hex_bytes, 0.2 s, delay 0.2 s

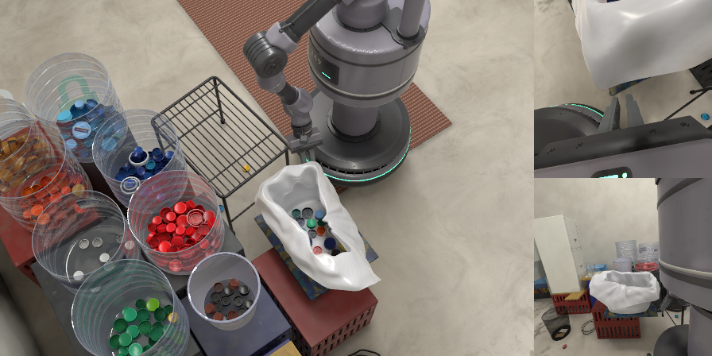R 54 1874 1008, 14 89 -44, -95 0 -31, 14. Camera 2199, -4 89 46, 100 5 0

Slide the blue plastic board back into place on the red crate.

8AF7CA8EC80E840808DE9
